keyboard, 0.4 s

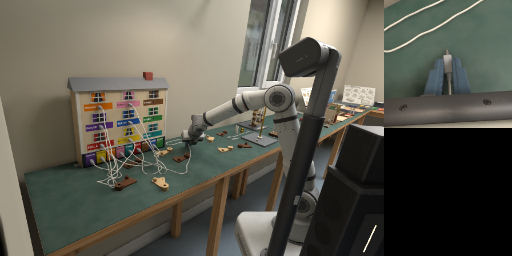R 19 463 1082, -19 76 63, 96 0 28, 11. Base. Camera 1246, 3 32 95, 100 -9 0

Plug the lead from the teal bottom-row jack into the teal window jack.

> a29 r62 s22 k2 q7 l1 x11
